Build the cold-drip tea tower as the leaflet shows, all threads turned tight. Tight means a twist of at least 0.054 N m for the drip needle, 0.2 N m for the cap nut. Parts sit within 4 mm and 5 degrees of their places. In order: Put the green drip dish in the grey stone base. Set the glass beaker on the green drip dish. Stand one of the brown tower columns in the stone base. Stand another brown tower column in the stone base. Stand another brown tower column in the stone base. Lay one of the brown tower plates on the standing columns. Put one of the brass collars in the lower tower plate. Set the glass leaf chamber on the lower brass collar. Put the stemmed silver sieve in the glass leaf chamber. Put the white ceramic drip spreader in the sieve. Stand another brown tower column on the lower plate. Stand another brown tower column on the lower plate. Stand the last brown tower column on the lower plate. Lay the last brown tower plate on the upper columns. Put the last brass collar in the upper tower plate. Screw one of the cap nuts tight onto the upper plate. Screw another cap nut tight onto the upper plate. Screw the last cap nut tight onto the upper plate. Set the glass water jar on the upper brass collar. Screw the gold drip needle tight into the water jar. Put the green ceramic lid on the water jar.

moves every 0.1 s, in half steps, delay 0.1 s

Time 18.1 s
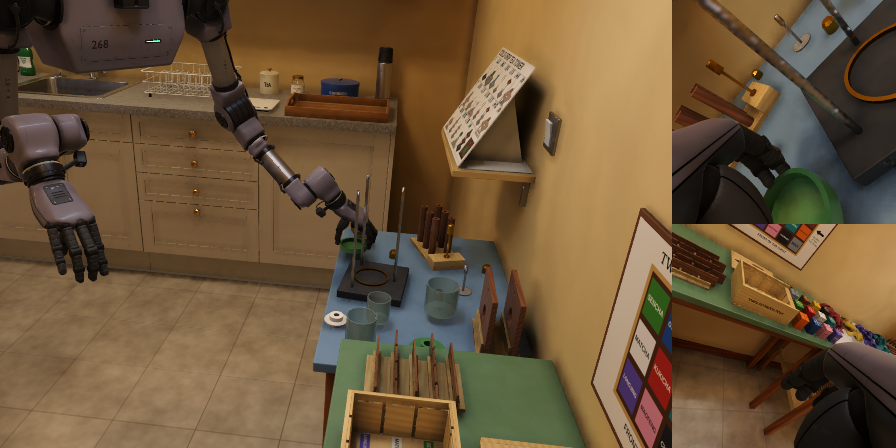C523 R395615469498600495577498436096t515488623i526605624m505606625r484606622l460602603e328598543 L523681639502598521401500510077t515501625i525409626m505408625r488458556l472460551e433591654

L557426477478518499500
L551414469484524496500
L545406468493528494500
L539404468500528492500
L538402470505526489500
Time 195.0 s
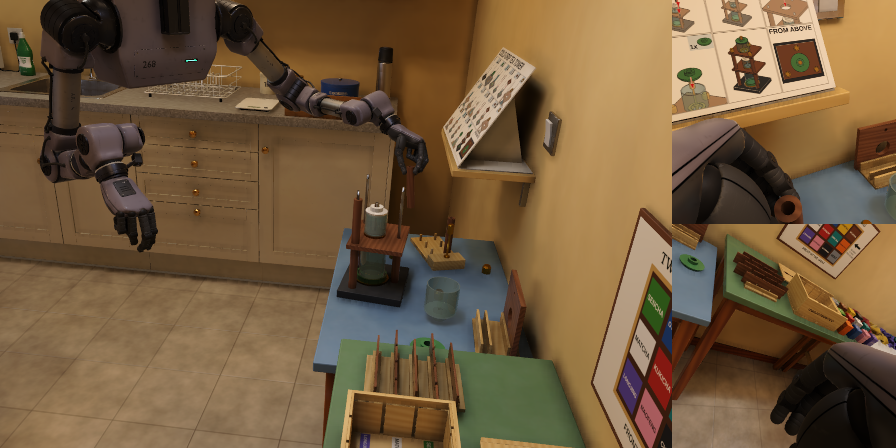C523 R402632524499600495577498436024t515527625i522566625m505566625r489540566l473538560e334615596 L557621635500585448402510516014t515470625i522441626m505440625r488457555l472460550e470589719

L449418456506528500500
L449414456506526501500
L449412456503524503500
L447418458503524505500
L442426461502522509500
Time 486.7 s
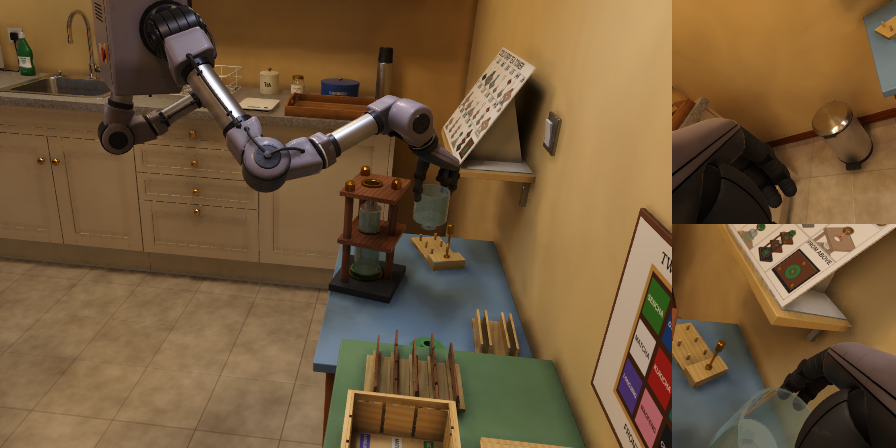C523 R561612571500600504581497559075t515503625i525593626m505593625r488542556l472540551e468589530 L426633718500600506410502455030t515476625i523430625m505431625r489460566l473463559e344616662

R448412545504470507500
R439420553502468507500
R431436561499466504500
R425452568496466501500
R423474578494466499500
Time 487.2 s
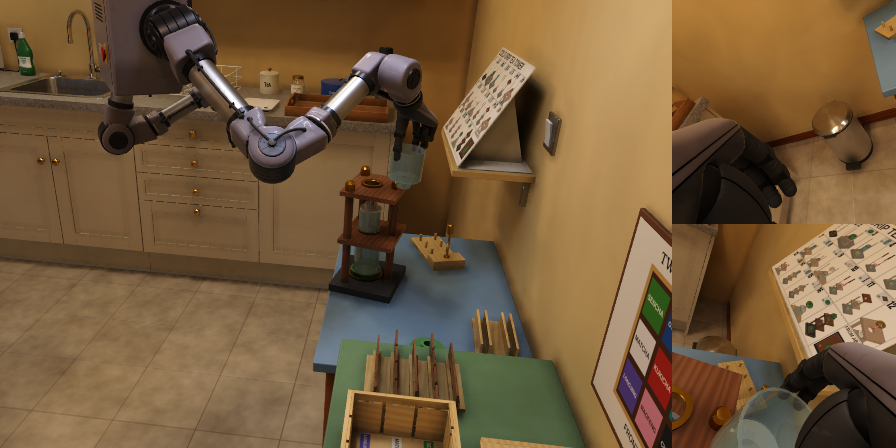C523 R545592585495600504561500579075t515503625i525593626m505593625r488542556l472540551e472583526 L426633718500600506410502455030t515476625i523430625m505431625r489460566l473463559e344616662

R428492583493466494500
R438508582494468490500
R452518570498472491500
R471530542499482496500
R490536516
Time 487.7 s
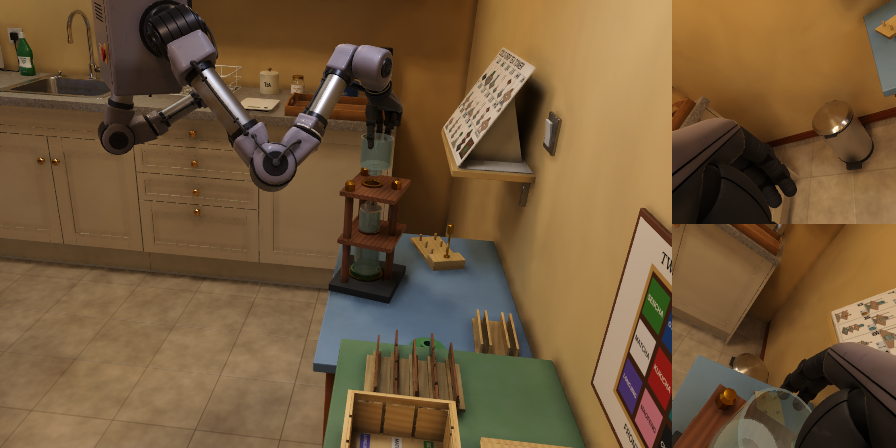C523 R529593604502600499538501593075t515503625i525593626m505593625r488542556l472540551e470596545 L426633718500600506411502455030t515476625i523430625m505431625r489460566l473463559e344616662

R500524502
R502508500
hold
hold
R500504498
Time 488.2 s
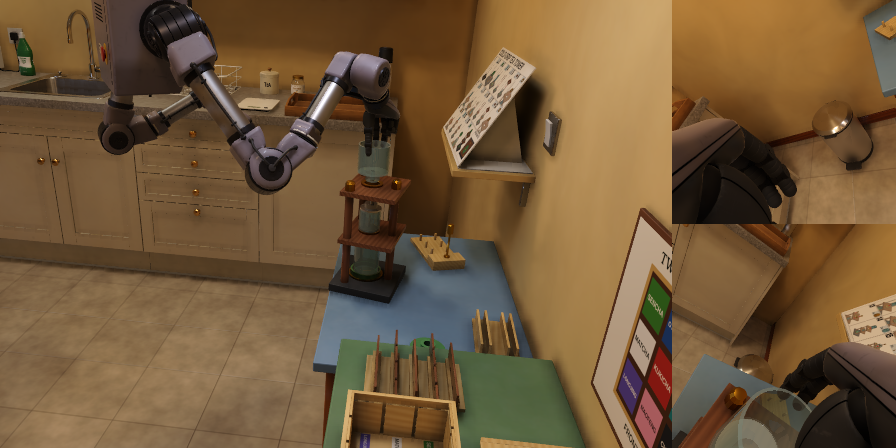C523 R528598605502600498536501593075t515503625i525593626m505593625r488542556l472540551e467599549 L426633718500600506411502455030t515476625i523430625m505431625r489460566l473463559e344616662

R499510496
R499514498
R500516500
R500516500
R500516500
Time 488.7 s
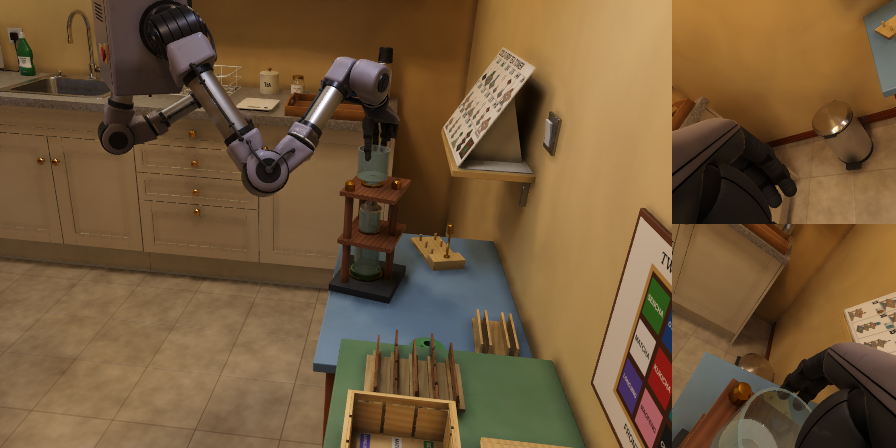C523 R528601604502600498536501593075t515503625i525593626m505593625r488542556l472540551e466600548 L426633718500600506410502455030t515476625i523430625m505431625r489460566l473463559e344616662

R500516500
R502514500
R500508500
hold
hold
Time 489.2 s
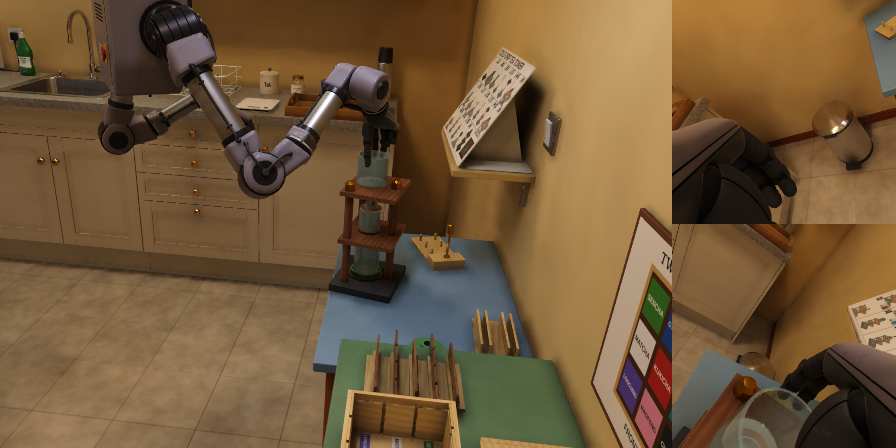C523 R528605604502600498536501593075t515503625i525593626m505593625r488542556l472540551e464601548 L426633718500600506410502455030t515476625i523430625m505431625r489460566l473463559e344616662

hold
R500500498 L511504521497494497500
L523506547493490496500
R502500500 L534508570491484494500
R502502500t500512500i500494501m500493500r500501499 L542512581490480491500
R500502498t500504500i500498500m500498500r500501500 L546516581488476491500
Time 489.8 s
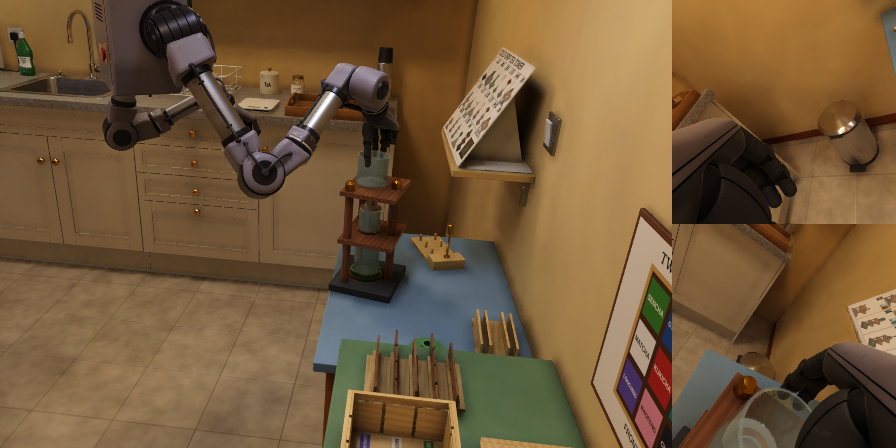C523 R528605604502600498536501593075t515503625i525593626m505593625r488542556l472540551e464601547 L431634727502600501414503449030t515476625i523430625m505431625r489460566l473463559e343615676

R500498498t500499500i500501500m500501500r500499500 L549518586486474490500
R500478500r500499501 L549520584488474491500
R498458500500502500500i500501500m500501500 L547520584488474491500
R496448491499512496500t500499500i500501500m500501500 L551520585488472489500
R494452484498524493500t500496500i500503500m500503500r500500501l500500501 L547518584491472487500
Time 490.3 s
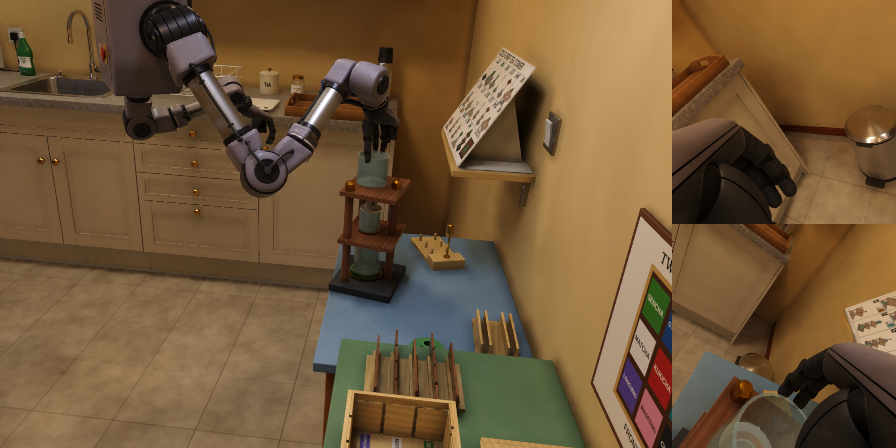C523 R528601604502600498537501593078t515501625i525595625m505595625r488542557l472540551e466600547 L444639748511599490428501431030t515476625i523430625m505431625r489460566l473463559e352613697

R491464479496530493500t500494500i500505500m500504500r500499504l500499504 L543520583491472487500
R491478479496530493500t500495500i500503500r500499505l500499504 L541516576492474490500
R491488477494530490500t500497500m500502500r500499506l500499505 L534512562494478492500
R492492475495530488500r500499505l500499504 L525510541496484493500
R490498475495532486500l500499504 L513506522499490496500
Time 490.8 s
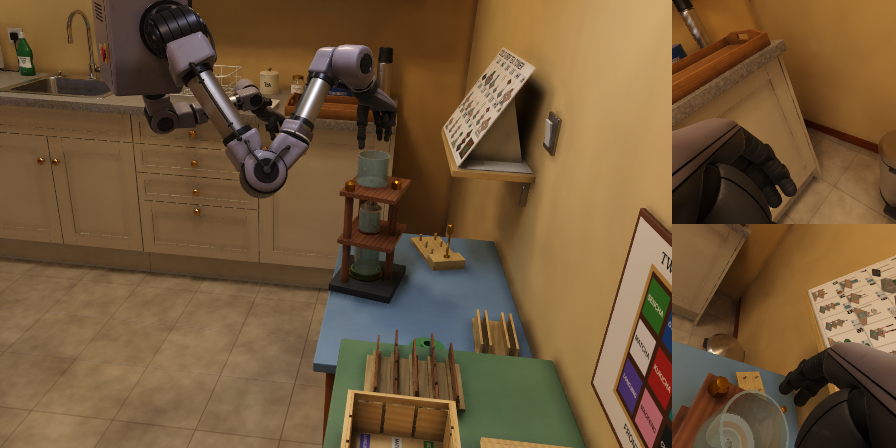C523 R527592598508599493559500581089t515495624i525599625m505599625r489541562l473539556e464600545 L455643769523596485446499416030t515476625i523430625m505431625r489460566l473463559e366610707

R488500474493530486500r500500502 L505502505
R484500471493530488500
R485498469493530488500r500500501
R484502467493530488500
R484504467492530490500
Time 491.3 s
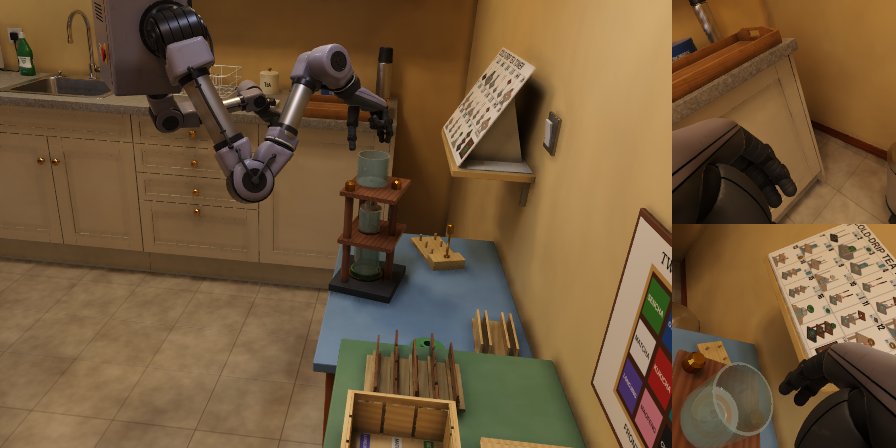C523 R524591591517597485579495561089t515495624i525599625m505599625r489540566l473538559e456607552 L457644772526596485450500413030t515476625i523430625m505431625r489460566l473463559e369609707

R484504471494528492500
R487502476495522495500
R493500486497512497500
hold
hold
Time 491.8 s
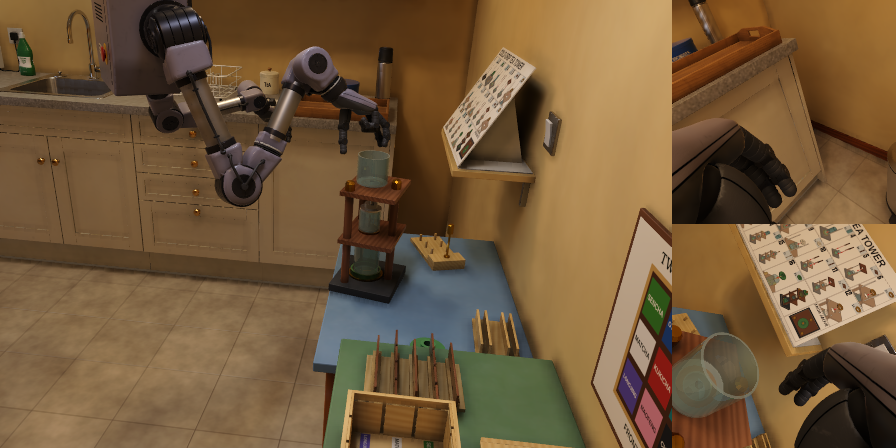C523 R520591584520595477590491543089t515495624i525599625m505599625r489540566l473538559e449612560 L457644772526596485450500413030t515476625i523430625m505431625r489460566l473463559e369610707

hold
hold
hold
B501499495
B502498485
B504496474
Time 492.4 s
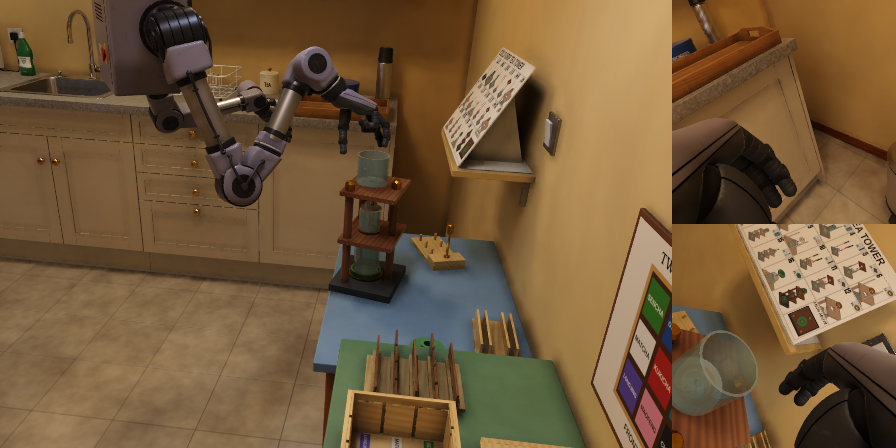C523 R520592583520595477590492542089t515495624i525599625m505599625r489540566l473538559e449612560 L458644772525596485450500414030t515476625i523430625m505431625r489460566l473463559e369610707

B505494463
B506492455
B507491446
B509490438
B509489432
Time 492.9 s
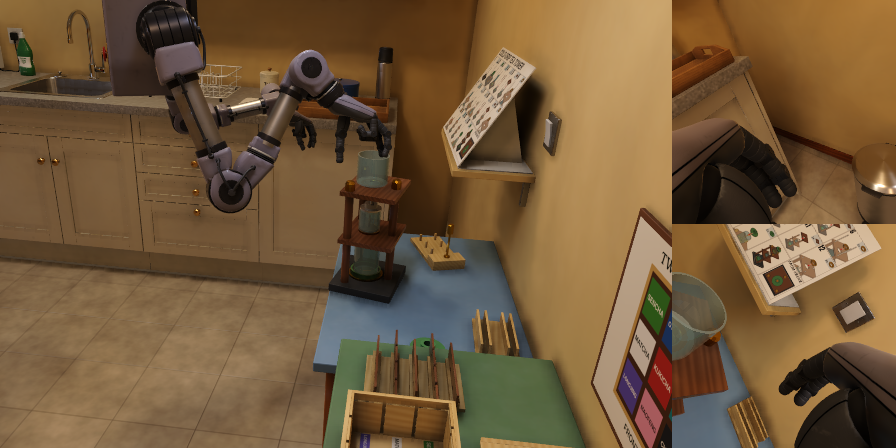C523 R518592562516595474595492528089t515495624i525599625m505599625r489540566l473538559e444612549 L484644757523596482438500422030t515476625i523430625m505431625r489460566l473463559e387610706

B510487426
B510486423
B510486420
B510487420
B510487419
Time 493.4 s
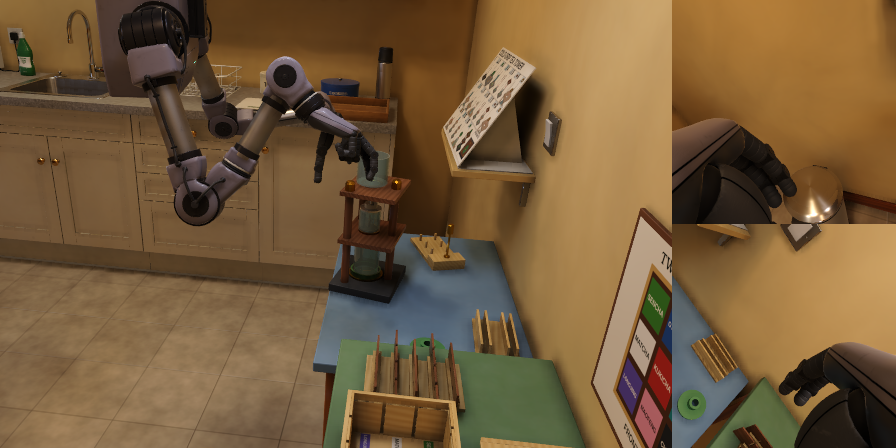C523 R506591522509595471600491502089t515495624i525599625m505599625r489540566l473538559e432612531 L526644720517596476419500442030t515476625i523430625m505431625r489460566l473463559e419610697

B510487422
B510487426
B509488432
B509489436
B507491445
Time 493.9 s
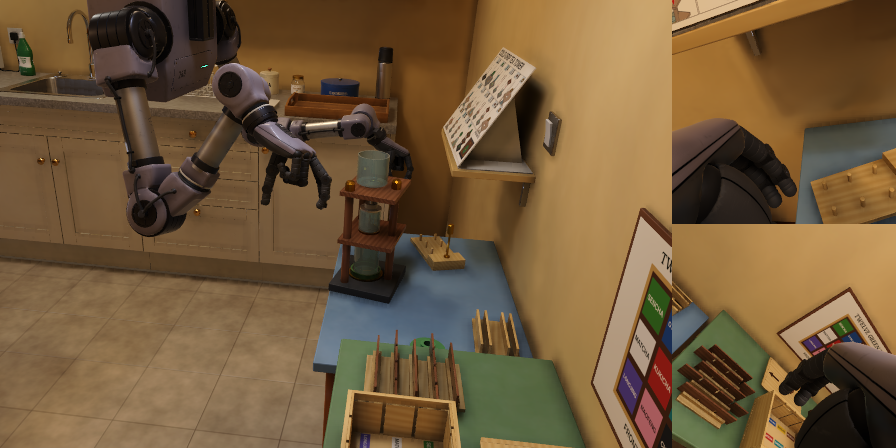C523 R485591490501595470597492476089t515495624i525599625m505599625r489540566l473538559e413612516 L555644675510596473406500465030t515476625i523430625m505431625r489460566l473463559e448610680

B506492452
B505494463
B504496472
B503497483
hold
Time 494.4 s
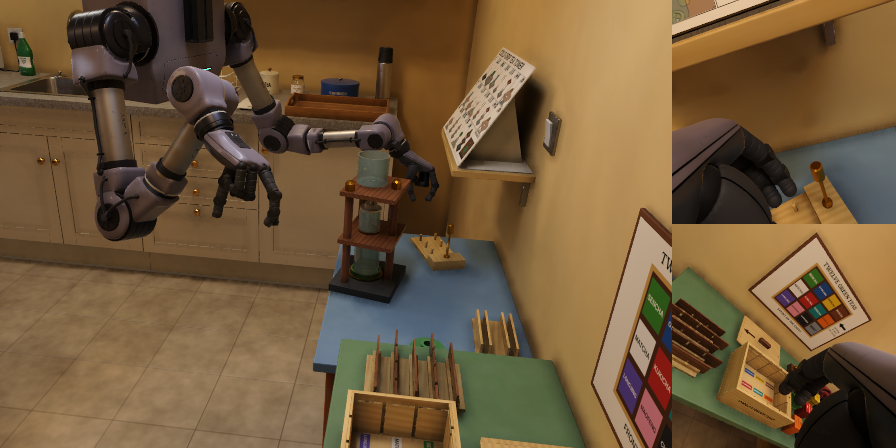C523 R466591471495595470591492459089t515495624i525599625m505599625r489540566l473538559e401612510 L568644641505596471402500482030t515476625i523430625m505431625r489460566l473463559e462610666

hold
hold
hold
hold
L517504488498500501500
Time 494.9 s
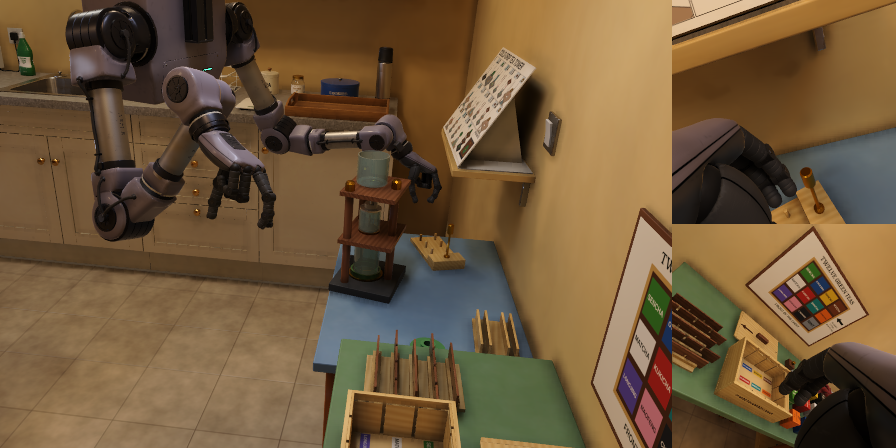C523 R464592469495595470590492457089t515495624i525599625m505599625r489540566l473538559e401612510 L570644637505596471401500484030t515476625i523430625m505431625r489460566l473463559e463610665

L534510478497500503500
L553520470
L561526472502502499500
L562526484503502497500
L556518498
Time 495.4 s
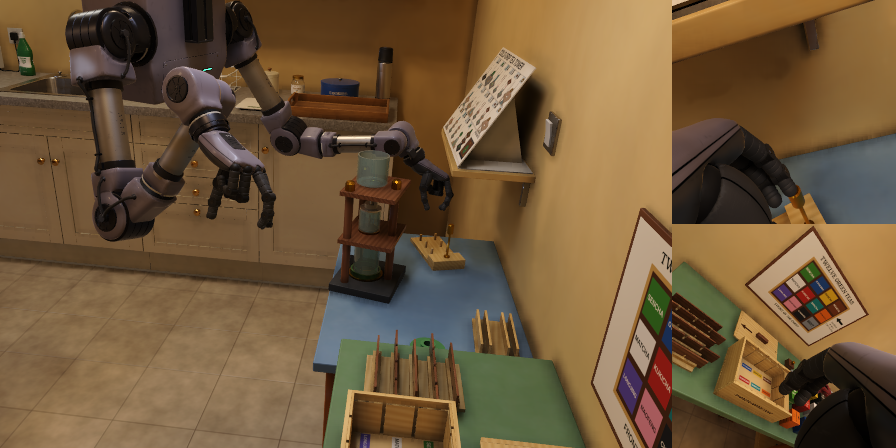C523 R464592469494595470590492457089t515495624i525599625m505599625r489540566l473538559e401612510 L579648632503595470401499485030t515476625i523430625m505431625r489460566l473463559e473607655

L550516506
L540512506
L522506503
L508502502
hold
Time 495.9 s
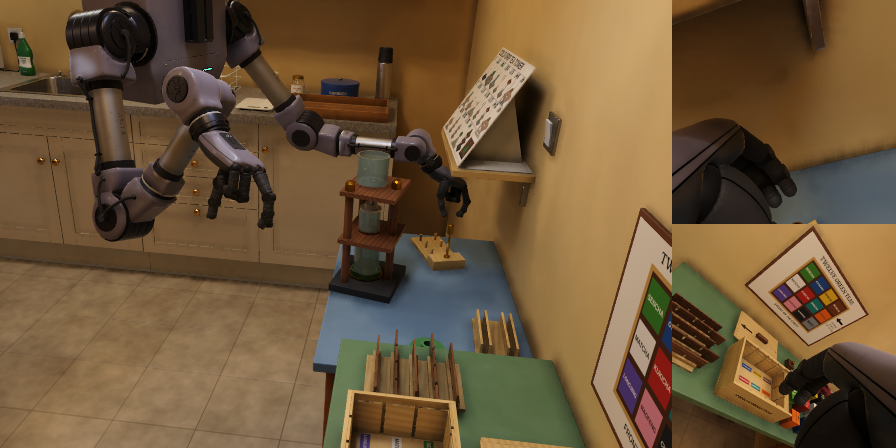C523 R464591469494595470590492457089t515495624i525599625m505599625r489540566l473538559e401612510 L591652632504595470401499485030t515476625i523430625m505431625r489460566l473463559e483601649

L500500500
hold
hold
L500500502
L501500502
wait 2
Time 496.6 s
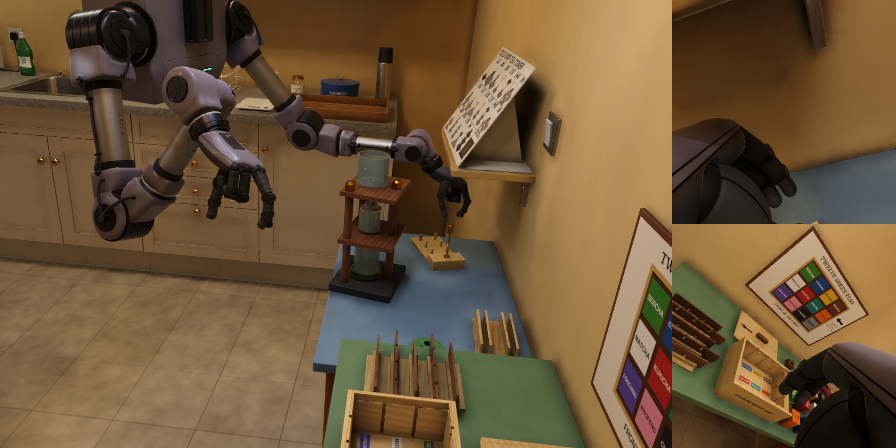C523 R464592469494595470590492457089t515495624i525599625m505599625r489540566l473538559e401612510 L591652632504596471401500485030t515476625i523430625m505431625r489460566l473463559e483601649

hold
L500526500
L500550500
L498554500
L498542500500500498500
L498526500
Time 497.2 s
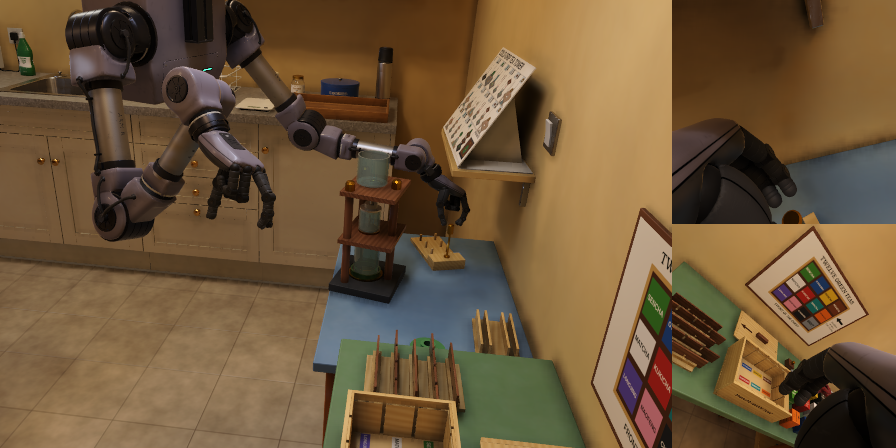C523 R464591469494595470590492457089t515495624i525599625m505599625r489540566l473538559e401612510 L591660632504596471401500485030t515476625i523430625m505431625r489460566l473463559e484600647

hold
L500502500
Lt500497500i500502500m500501501
L500500500t500494500i500505500m500504501
Lt500494500i500505500
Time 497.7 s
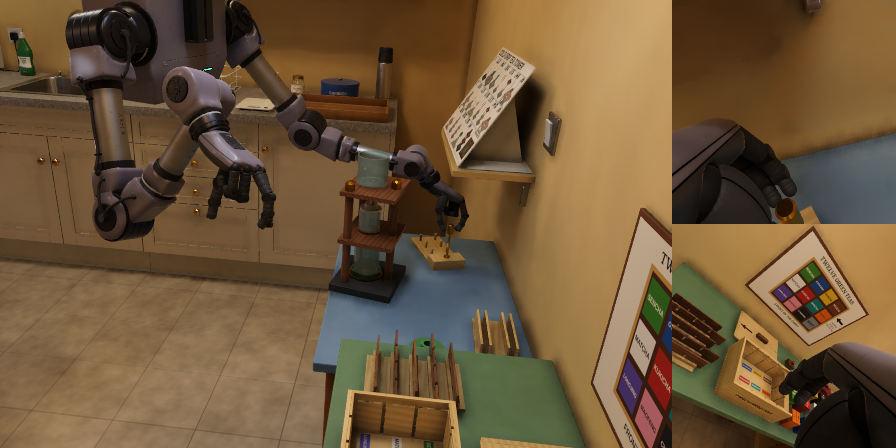C523 R464591469494595470590492457089t515495624i525599625m505599625r489540566l473538559e401612510 L591663632505596471401500485030t515476625i522431625m505431625r489460566l473463559e485600646

Lt500494500i499505500m500506500
Lt500495500i499505500m500506500
Lt500495500i499506500m500506500
Lt500495500i499506500m500506500
Lt500498499i500502499m500502499
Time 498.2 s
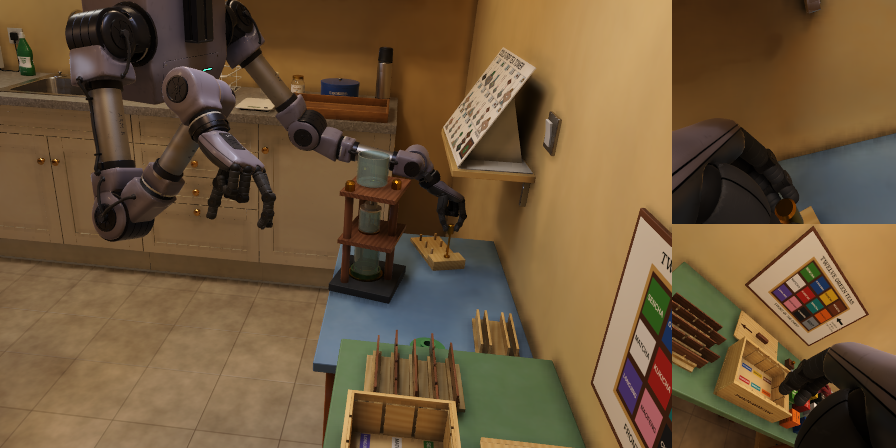C523 R464591469494595470590492457089t515495624i525599625m505599625r489540566l473538559e401612510 L591663632505596471401500485014t515468625i522439626m505439626r489460566l473463559e485600646

Lt501491497i500503498m500503498
Lt502485495i500506498m500506497r500500497l500500498
L500496500t502481493i499509497m500508496
L500478500r500500497l500500497
L500460500t501483494m500509496r500500497
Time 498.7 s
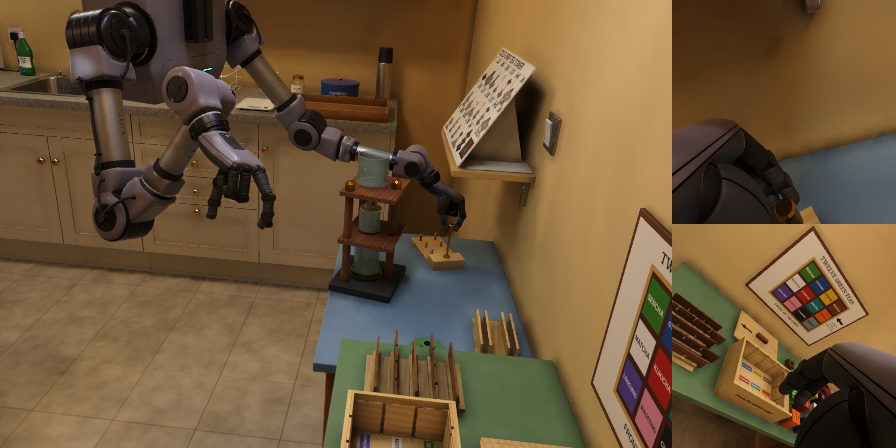C523 R464592469494595470590492457089t515495624i525599625m505599625r489540566l473538559e401612510 L591663632505596471401500485010t515466624i522440625m505440626r489460563l473463558e485600646

L502454500l500500498
L502458500r500500497l500500498
L500474500
L500490500r500499497l500499498
hold
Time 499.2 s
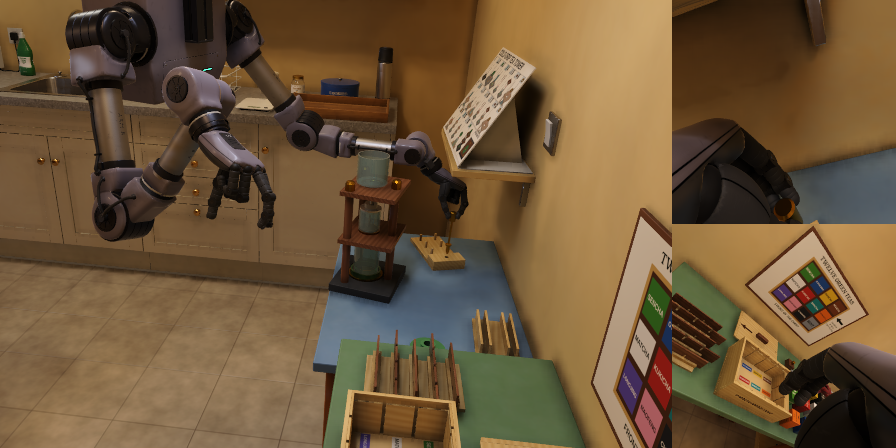C523 R464591469494595470590492457089t515495624i525599625m505599625r489540566l473538559e401612510 L591653632505596471401501485010t515465624i522440625m505440625r489460559l473463554e483601649

hold
L480488497t502483494r500499498l500499498
L458478496
L436472499500498502500
L429468503497496503500
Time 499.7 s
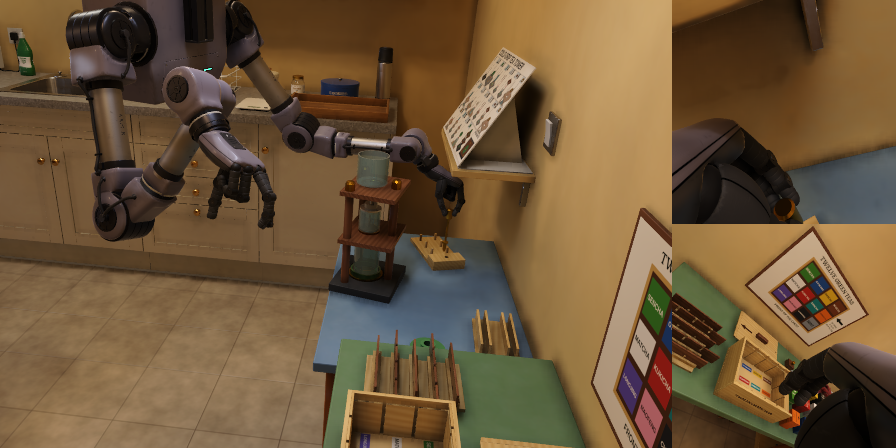C523 R464591469494595470590492457089t515495624i525599625m505599625r489540566l473538559e401612510 L587651632505596471401501485010t515465624i522440625m505440625r488458556l473461552e479604651

L421454509497492505500r500499500l500499499
L414444514496490507500
L417434510496488507500
L425426504498486508500
L443412498500482506500
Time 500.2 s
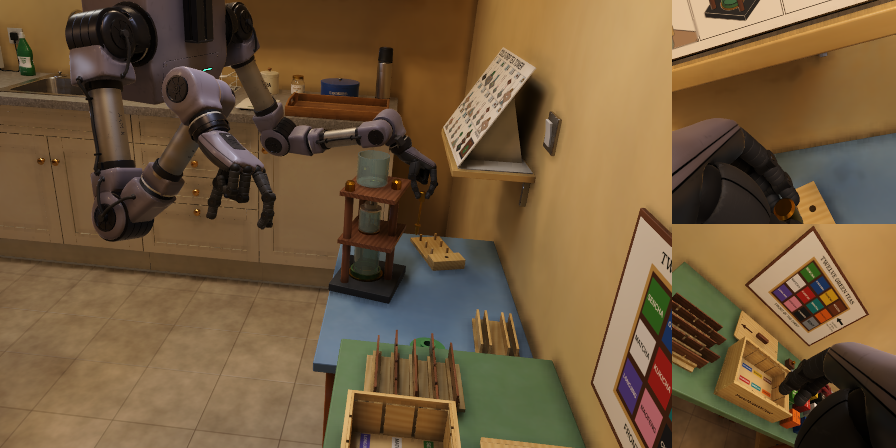C523 R464592469494595470590492457089t515495624i525599625m505599625r489540566l473538559e401612510 L566638634504595469403496477010t515465624i522440625m505440625r488457556l472460551e462610663

L463400493501478502500
L489394487504474499500
L509396480507472498500
L522396470507472496500
L526398461508474492500
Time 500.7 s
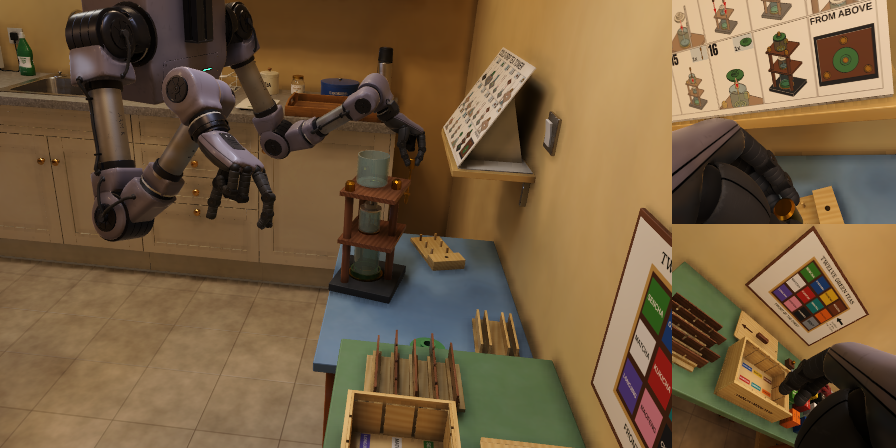C523 R464592469494595470590492457089t515495624i525599625m505599625r489540566l473538559e401612510 L558612632510596473410497457010t515465624i522440625m505440625r488457556l472460551e466611655

L531404452510472492500
L535408443508470494500
L540416440505468497500
L546418439502466500500
L552418439500464502500
